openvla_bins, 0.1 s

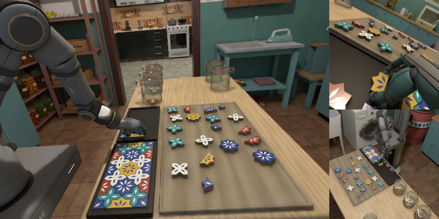R -108 99 762, 15 66 74, 99 -11 -10, 27, tips 13 12 104, 13 66 105, 6 37 54. Base. Camera 1223, -8 -89 -44

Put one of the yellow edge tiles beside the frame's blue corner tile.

128 128 128 128 128 128 39 129 126 129 128 131 129 128 128 128 128 128 128
